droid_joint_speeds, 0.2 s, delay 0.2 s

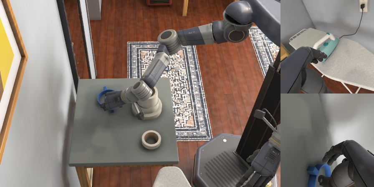R joints 40 66 -87 66 18 -78 40, 616 -384 62, -16 -53 -83, 96 -29 0, 31, tips 15 24 125, 23 69 126, 6 70 125, -10 41 66, -22 39 60. L joints 63 73 -54 116 52 -96 66, 496 277 313, 25 -23 -94, -87 -47 -12, 96, tips 15 12 123, 21 -106 124, 4 -106 125, -13 -107 122, -28 -104 102. Torso joints 617. Base. Camera 1091 533 1358, -37 -53 -76, -82 57 0

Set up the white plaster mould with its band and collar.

[0.01, -0.06, -0.02, -0.04, -0.05, 0.05, 0.04, 0.70, 0.000, 0.013, 0.000, 0.000, -0.015, 0.000, 0.000, -0.014, 0.000, 0.000, 0.000, 0.000, 0.000, 0.000, 0.000, 0.00, 0.00, 0.00, 0.00, 0.00, 0.00, 0.00, 0.00, 0.000, 0.000, 0.000, 0.000, 0.000, 0.000, 0.000, 0.000, 0.000, 0.000, 0.000, 0.000, 0.000, 0.000, 0.000, 0.000, 0.000, 0.000, 0.00]
